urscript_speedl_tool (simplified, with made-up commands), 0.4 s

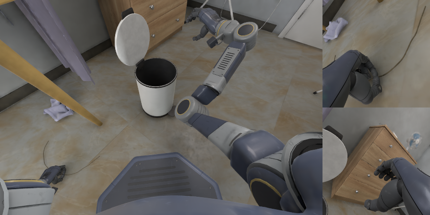R 138 301 606, -40 70 60, -38 -72 58, 62, tips 15 8 125, 21 85 126, 4 85 125, -12 86 122, -27 88 109. L -580 873 82, 0 100 1, 6 1 -100, 0, tips 18 -41 107, 19 -55 108, 6 -43 74, -10 -40 66, -22 -39 60. Camera 869, 0 84 54, 100 0 0

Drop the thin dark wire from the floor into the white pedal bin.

right: speedl(in_tool([0.001, 0.000, 0.000, 0.00, 0.00, 0.00]), a=5)
right: rq_move(91)
right: set_thumb([0.000, 0.000, 0.000])
right: set_index([0.000, 0.000, 0.000])
right: set_middle([0.000, 0.000, 0.000])
right: set_ring([0.000, 0.000, 0.000])
right: set_little([0.000, 0.000, 0.000])
left: speedl(in_tool([0.000, 0.000, 0.000, 0.00, 0.00, 0.00]), a=5)
left: rq_move(254)
left: set_thumb([0.002, -0.014, -0.009])
left: set_index([0.002, 0.007, -0.006])
left: set_middle([0.000, 0.000, -0.005])
left: set_ring([0.000, 0.000, -0.003])
left: set_little([0.002, 0.000, -0.006])
